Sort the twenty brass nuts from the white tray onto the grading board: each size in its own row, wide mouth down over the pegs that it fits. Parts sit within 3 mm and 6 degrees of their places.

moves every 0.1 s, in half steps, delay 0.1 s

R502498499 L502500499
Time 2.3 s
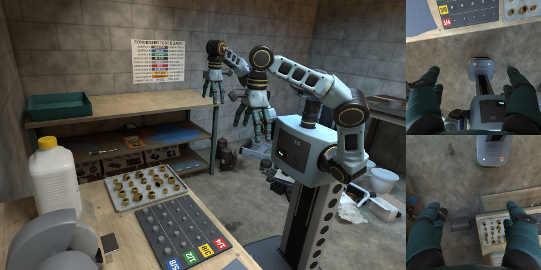C523 R515569529500600500538500407112t519434631i519566631m481566631r481434631e563550577 L542570430500600500462500593112t519566631i519434631m481434631r481566631e611546424

R502496499 L504496499
R502486499e499486498 L504486499e498488501
R504472499e500472500 L504470501e498472501
R504454501e499456498 L503454501e498456501
R504442501e499448496 L503442501e494452502
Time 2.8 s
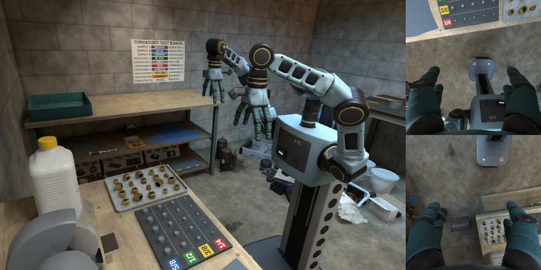C523 R515567529500600500538500407112t519434631i519566631m481566631r481434631e563546577 L542567430500600500462500593112t519566631i519434631m481434631r481566631e611542424

R503436501e498444492 L502438499e492450502
R502438499e498446492 L502438499e492450502
R502442499e498448494 L502444499e496450501
R504446499e499448498 L504446499e498450501
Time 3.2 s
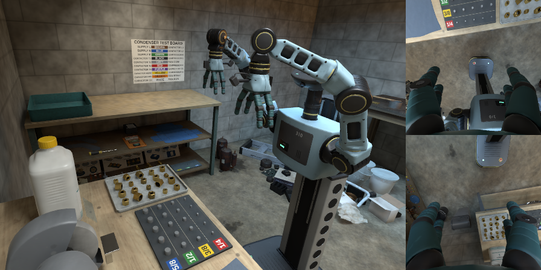C523 R515557529500600500538500407112t519434631i519566631m481566631r481434631e563539576 L542557430500600500463500593112t519566631i519434631m481434631r481566631e610536425

R504448499e499448498 L504448499e498448501
R504448501e498448501 L504448499e500448500
R503448501e497448499 L504448501e498448501
R503450501e498450501 L503450501e499450498
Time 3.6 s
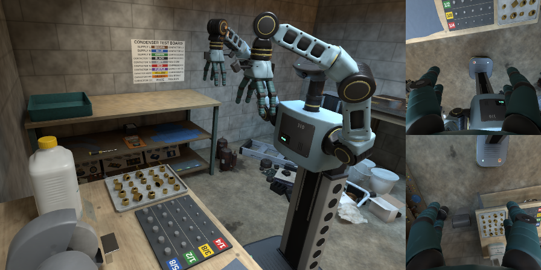C523 R515547529500600500538500407112t519434631i519566631m481566631r481434631e563527576 L542547430500600500463500593112t519566631i519434631m481434631r481566631e610524425

R502448499e497448499 L502448499e497450499
R504446499e499448498 L502446499e497448499
R504448499e498448501 L504450499e500448500
R504458499e499452504 L504460501e503448497
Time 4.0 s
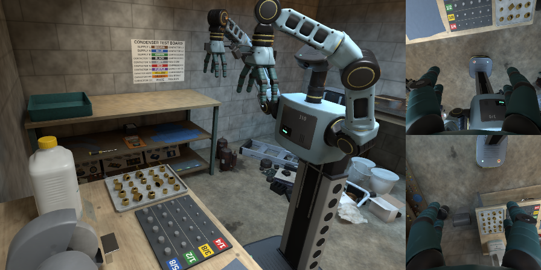C523 R515539529500600500538500407112t519434631i519566631m481566631r481434631e563520576 L541539430500600500462500593112t519566631i519434631m481434631r481566631e610517425

R504474499e497466505 L504474499e505462494
hold
R502496499
hold
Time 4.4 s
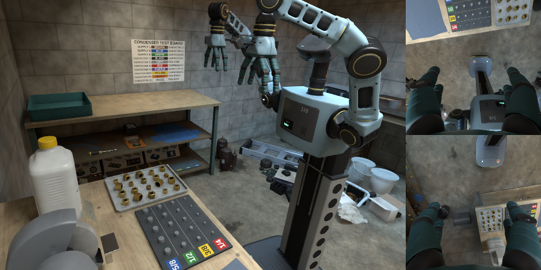C523 R515534529500600500538500407112t519434631i519566631m481566631r481434631e563514577 L542534430500600500462500593112t519566631i519434631m481434631r481566631e611510424

hold
hold
hold
R504498501 B503502502
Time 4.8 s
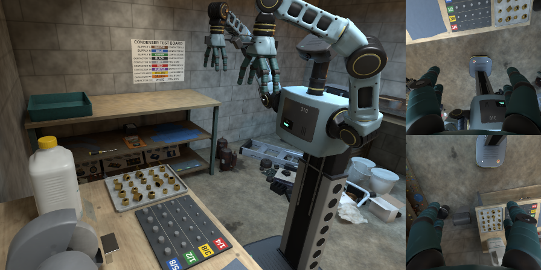C523 R515533529500600500538500407112t519434631i519566631m481566631r481434631e563514577 L541534430500600500462500593112t519566631i519434631m481434631r481566631e611510424

B510509506
L501500497 B521519513
B532528520
B540535525
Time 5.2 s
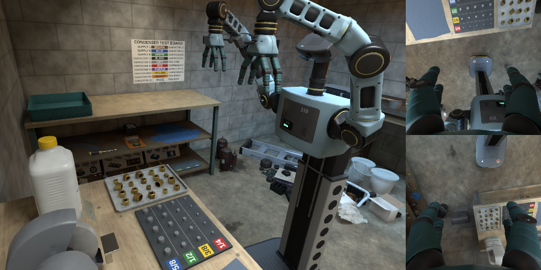C523 R510533518500600499541499409112t519434631i519566631m481566631r481434631e556514565 L540533420500600499459501591112t519566631i519434631m481434631r481566631e609510414

B545540528
B546542529
B544540528
B539535525
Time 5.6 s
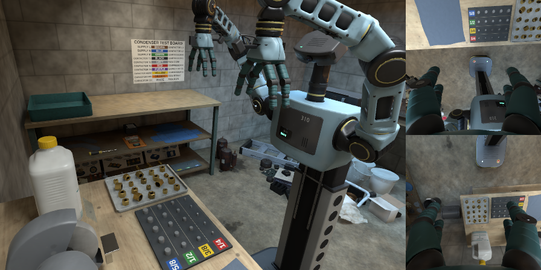C523 R498534482500600500548500412112t519434631i519566631m481566631r481434631e541514537 L536534387500600501452500588112t519566631i519434631m481434631r481566631e606510390

B532528520
B521519514
B510509506
hold
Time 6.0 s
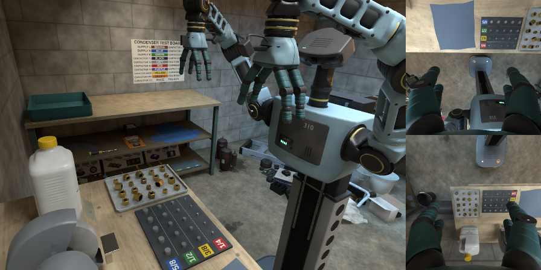C523 R494533464500600501552500414112t519434631i519566631m481566631r481434631e534514522 L536534371500600501448499586112t519566631i519434631m481434631r481566631e606510378

hold
hold
hold
hold
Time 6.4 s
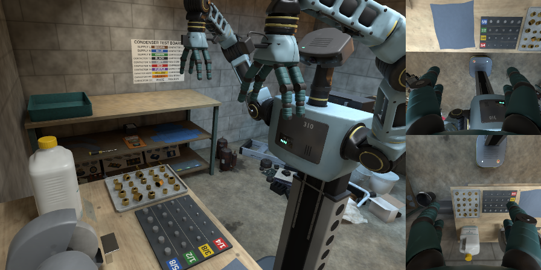C523 R494533468500600499552499414112t519434631i519566631m481566631r481434631e534514522 L536533374500600500449500586112t519566631i519434631m481434631r481566631e606510378

hold
hold
hold
hold
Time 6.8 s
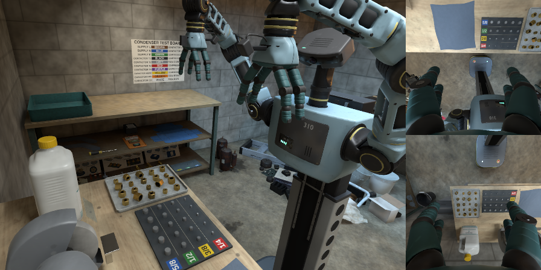C523 R494533466500600500552500414112t519434631i519566631m481566631r481434631e534514521 L536534372500600500448500586112t519566631i519434631m481434631r481566631e605510378

hold
hold
hold
R501500502502492499500t500511500i500490500m500490500r500510500 L505500496
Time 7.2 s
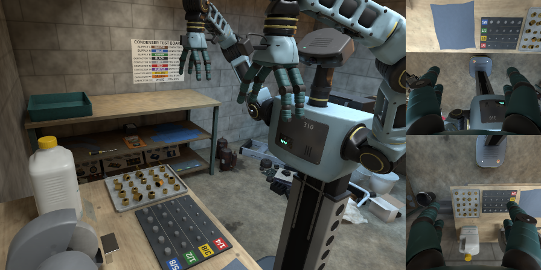C523 R494533466500600500552500414112t519434631i519566631m481566631r481434631e534514521 L536534373500600500448500586112t519566631i519434631m481434631r481566631e605510378

R499502504503482497500t500512500i500488500m500488500r500512500 L509498495
R495508506505470494500t500511500i500489500m500489500r500511500 L512498490e503506482
R491514505506466494500t500510499i500490499m500490499r500510499 L511498488e502508479
R492514502505472494500t500511500i500489500m500489500r500511500e491502492 L510500486e502508479
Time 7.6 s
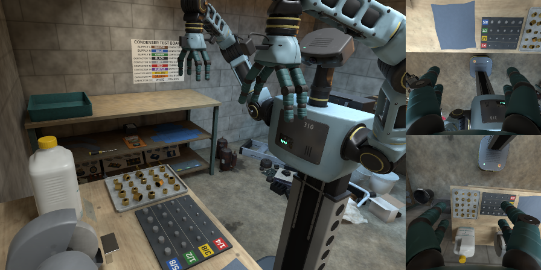C523 R493535467503600502563500423090t519447631i519553631m481553631r481447631e532515520 L537533371500600500449500586112t519566631i519434631m481434631r481566631e606511376

R498508501t500511500i500489500m500489500r500511500 L510500486e503506482
Rt500512500i500488500m500488500r500512500 L510500491
Rt500512500i500489500m500489500r500511500
Rt500512500i500489500m500489500r500511500
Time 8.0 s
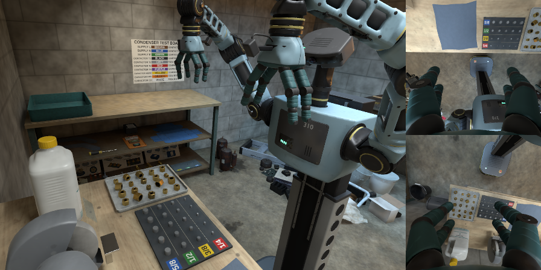C523 R492536467504600504568500427063t519462631i519541631m481541631r481459631e532514520 L538534369500600500448500586112t519566631i519434631m481434631r481566631e607511373

R503498501t500511500i500488500m500488500r500512500
Rt500505500i500490500m500490500r500510500
Rt500504500i500495500m500495500r500505500
Rt500503499i500497499m500497499r500503499
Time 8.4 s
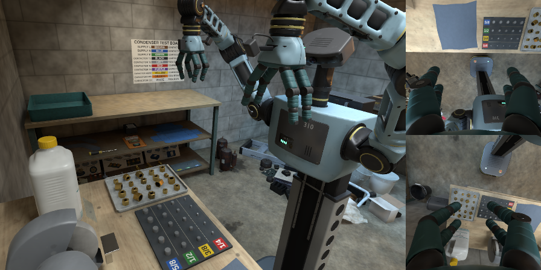C523 R492536467504600504568500427042t519471631i519530631m481530631r481470631e532514520 L538534369500600500448500586112t519566631i519434631m481434631r481566631e607511373

R506498500t500508499i500490498m500490498r500510498 L506498500
R507498502t500501500i500498500m500498500r500502500
Rt500498500 L506498500
hold
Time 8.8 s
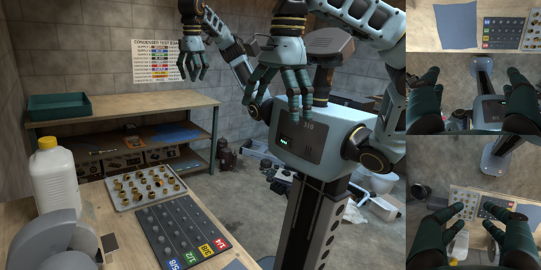C523 R492536467504600504568500427035t519474631i519526631m481526631r481474631e532514520 L538534369500600500448500586112t519566631i519434631m481434631r481566631e607511373

Rt500498500
Ri500501500m500501500r500499500
hold
R503500501
R495502512499502503500
R480510529496504508500
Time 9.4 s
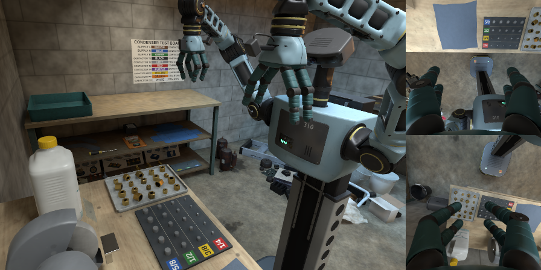C523 R492536468504600504568500427039t519472631i519527631m481527631r481473631e532514520 L538533369500600500448500586112t519566631i519434631m481434631r481566631e607511373

R461522554493508513500e508514546
R443538577491510518500e514522565
R429556600488508521500e518532582
R421580613486506523500e516550598
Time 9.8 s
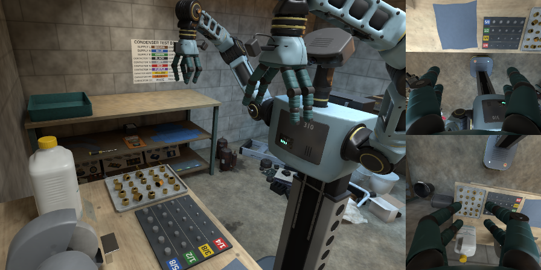C523 R484540477497600499565502424039t519472631i519527631m481527631r481473631e533517527 L538534369500600500449500586112t519566631i519434631m481434631r481566631e607511373

R419610616485498526500e515570608
R425640599485488526500e512592610
R437670566483474526500e505612603
R458688520483458526500e495630590
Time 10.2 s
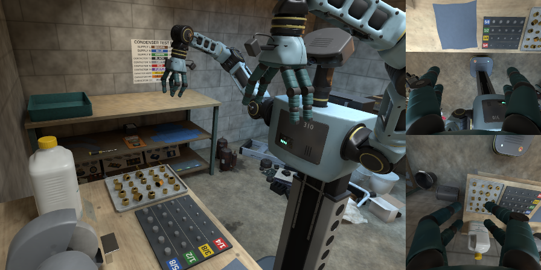C523 R469564497481597488568504426039t519472631i519528631m481527631r481473631e536533550 L538533370500600500449500586112t519566631i519434631m481434631r481566631e607511373

R480690483489440525500e486638569
R502678472507424521500e479634546
R515662481529412518500e472622524
R524644482546402519500e463606503
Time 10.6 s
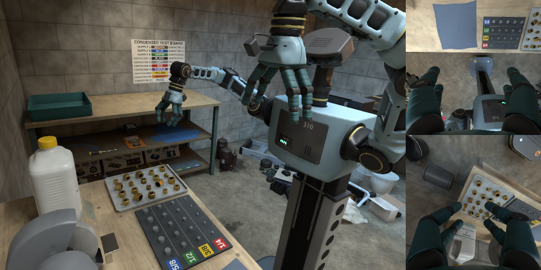C523 R466596495476595479590514459039t519472631i519528631m481527631r481473631e533556560 L538533370500600500449500586112t519566631i519434631m481434631r481566631e607511373

R526624471555396520500e454594487
R526602450557390522500e447586471
R523580434558388526500e439570459 Le498500501
R520556424559388527500e436552451
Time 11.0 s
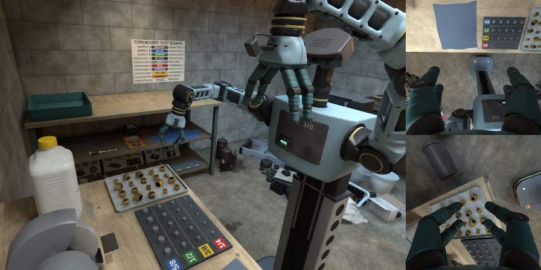C523 R470616489473596494592527528039t519472631i519528631m481527631r481473631e525571556 L538533369500600500448500586112t519566631i519434631m481434631r481566631e607511373

R518532419560390531500e436530445
R516514419559396534500e442518443
R515500428555410535500e449504445
R512492438550422532500e457498451
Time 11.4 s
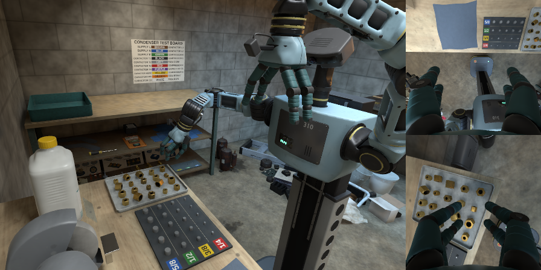C523 R471620477458590504556523579039t519472631i519528631m481527631r481473631e517574549 L538533369500600500449500586112t519566631i519434631m481434631r481566631e607511373

R511486448545434530500e463486457
R508482460538448526500e472484465
R507484470528462521500
R507488481517476514500
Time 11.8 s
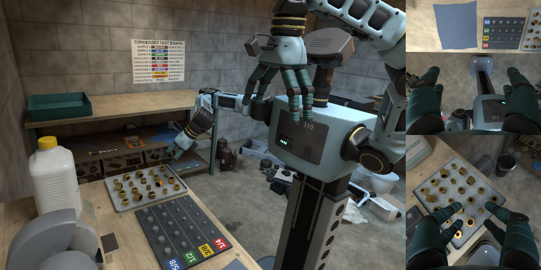C523 R472618468440580507518505598039t519472631i519528631m481527631r481473631e510573541 L538533369500600500449500586112t519566631i519434631m481434631r481566631e607511373

R506494492509488508500
R503496497
hold
R502498499500500500500
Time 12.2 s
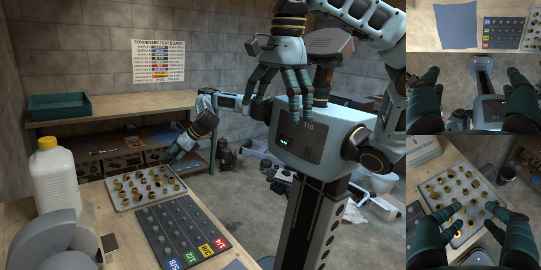C523 R472616466436576507510500599039t519472631i519528631m481527631r481473631e509572539 L538533369500600500448500586112t519566631i519434631m481434631r481566631e607511373

hold
R502500499
R499512496
R496532489500502500500
R496550487
R497558490
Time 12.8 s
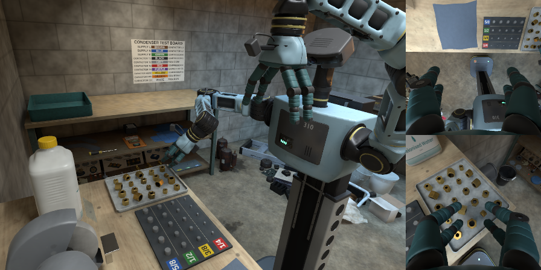C523 R472621465436577507511500599039t519472631i519528631m481527631r481473631e508574537 L538533369500600500448500586112t519566631i519434631m481434631r481566631e607511373

R501558496
R502556499500500500500
R504542501
R504524501
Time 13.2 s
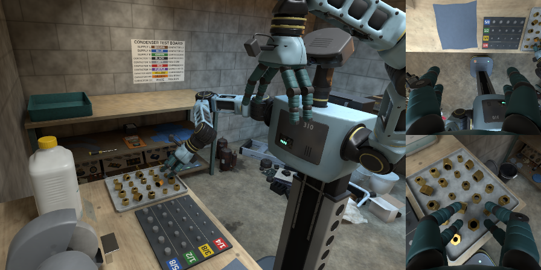C523 R471630464436577508512500599039t519472631i519528631m481527631r481473631e507577536 L538533369500600500449500586112t519566631i519434631m481434631r481566631e607511373

hold
hold
hold
R503516501t500505500i500495500m500495500r500505500
R503532501
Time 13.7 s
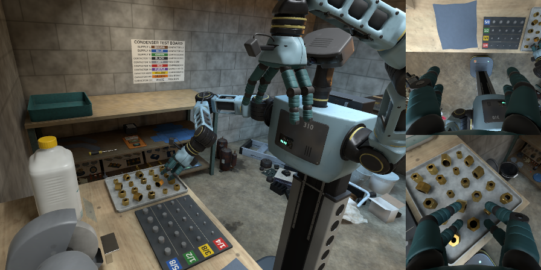C523 R471632464436577507511500599039t519473631i519528631m481527631r481473631e507578536 L538533369500600500448500586112t519566631i519434631m481434631r481566631e607511373

R503532501i500495500m500495500r500505500
R504516499t500505500i500495500m500495500r500505500
Rt500501500i500498500m500498500r500502500
Rt500508498i500487496m500487496r500513496
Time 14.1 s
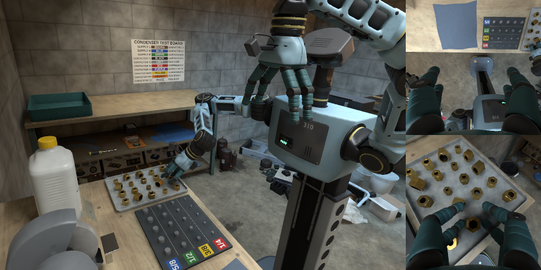C523 R471637464436577508511500599028t519478631i519522631m481522631r481478631e507579535 L538533369500600500448500586112t519566631i519434631m481434631r481566631e607511373

Rt500502500i500498500m500498500r500502500
R502494499t500507498i500489496m500488496r500512496
R502472499t500511496i500483493m500478491r500522491e498484501
R501448491500498500500t500498501i500503501m500499500r500501500
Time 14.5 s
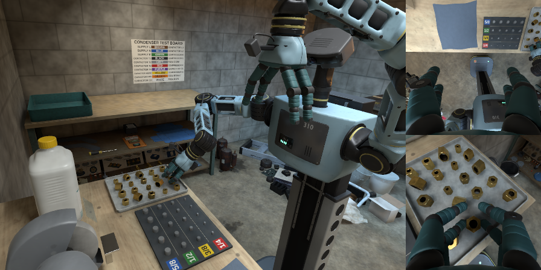C523 R472636464436577508511500599014t519484630i519514629m481519631r481481631e507579535 L538533369500600500449500586112t519566631i519434631m481434631r481566631e607511373

R505442456500484500500t500495502
R509452417500470500500
R512472387500458500500m500498500r500502500
R513486374500454500500
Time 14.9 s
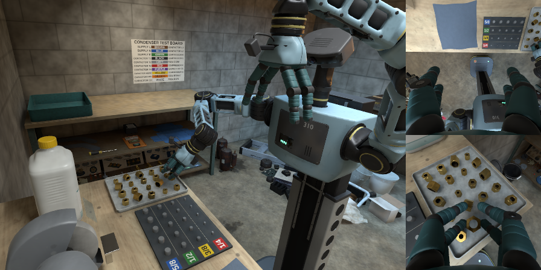C523 R472628456436577501501500600019t519482631i519517630m481521631r481480631e504576529 L538533370500600500448500586112t519566631i519434631m481434631r481566631e607511373

R514496372500450500500m500497500r500503500
R516498373498450501500
R516498373498450501500e482498430
R516496373496450501500m500496499r500504499
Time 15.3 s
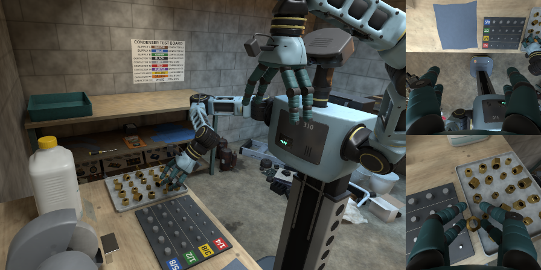C523 R474627433439577483472499596021t519481631i519518631m481520632r481480632e500577516 L538534369500600500449500586112t519566631i519434631m481434631r481566631e607511373

R516496371498450501500
R516498373498450501500
R516498373498450501500
R515498374498450501500m500495498r500504498
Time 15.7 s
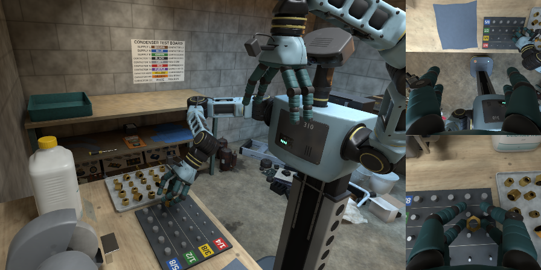C523 R477627410446577466446499584021t519481631i519518631m481520632r481480632e498577503 L538534369500600500449500586112t519566631i519434631m481434631r481566631e607511373

R515498374496450499500r500505498
R515498376496452499500
R517500381496454499500
R516504390498456501500m500495498
